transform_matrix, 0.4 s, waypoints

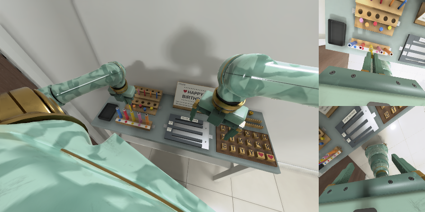R 348 26 1130, 0 0 -100, 0 -100 0, 110. L 324 412 1008, 16 6 -99, 36 -93 0, 7. Base. Camera 93 45 1488, 50 36 -79, 59 -81 0
right matrix: 1.000 0.000 0.000 0.348 0.000 -1.000 0.000 0.026 0.000 0.000 -1.000 1.130; gripper: 0.110
left matrix: 0.919 0.359 0.161 0.324 0.354 -0.933 0.062 0.412 0.172 0.000 -0.985 1.008; gripper: 0.007
base: 0.000 0.000 0.000

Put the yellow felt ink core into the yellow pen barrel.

left matrix: 0.919 0.360 0.161 0.324 0.354 -0.933 0.062 0.412 0.173 0.000 -0.985 1.003
